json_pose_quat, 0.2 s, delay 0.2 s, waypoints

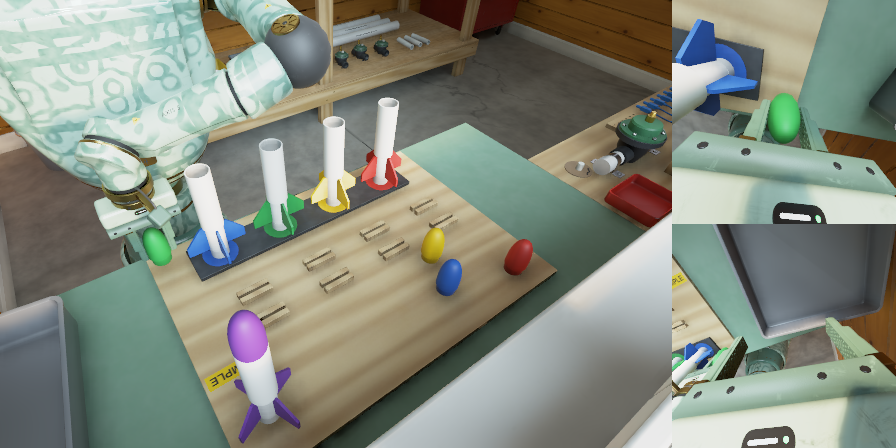R 478 -254 249, 0 0 -100, 0 -100 0, 110. L 351 -10 78, 0 0 -100, 14 -99 0, 38. Base. Camera 910 68 620, -63 30 -71, 43 90 1
{"right": {"position": [0.478, -0.254, 0.249], "rotation": [0.001, 1.000, 0.001, -0.001], "gripper": 0.110}, "left": {"position": [0.351, -0.010, 0.078], "rotation": [0.000, 0.997, 0.072, -0.002], "gripper": 0.038}, "base": [0.000, 0.000, 0.000]}

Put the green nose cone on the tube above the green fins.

{"right": {"position": [0.479, -0.254, 0.248], "rotation": [0.000, 1.000, 0.000, -0.001]}, "left": {"position": [0.352, 0.006, 0.159], "rotation": [0.002, 0.997, 0.079, -0.004], "gripper": 0.028}, "base": [0.000, 0.000, -0.001]}
